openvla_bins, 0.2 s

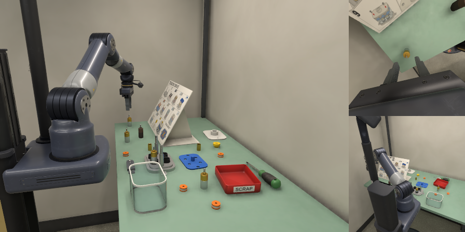R -270 -51 1457, 0 96 28, -3 28 -96, 45. Base. Camera 1276, 0 -96 -27

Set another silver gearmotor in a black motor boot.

128 145 133 126 128 128 104 128 128 128
